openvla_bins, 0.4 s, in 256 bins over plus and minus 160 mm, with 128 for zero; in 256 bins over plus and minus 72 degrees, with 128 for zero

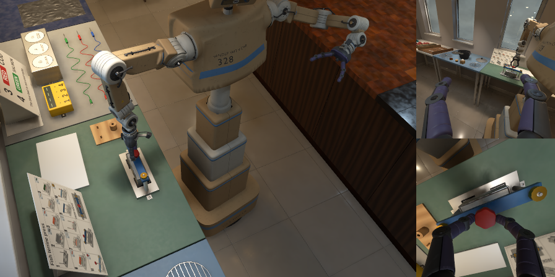R -328 65 1682, -2 62 78, 2 78 -62, 35, tips 0 -26 146, 0 25 146. L 514 -303 1643, -69 63 -35, -72 -65 25, 126, tips 0 75 146, 0 -74 147. Base. Camera 1528, 3 -62 -78

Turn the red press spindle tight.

128 128 129 127 150 155 40 128 128 128 128 128 128 128 128 128 128 128 128 255 128 128 128 128 128 128 128 128 128
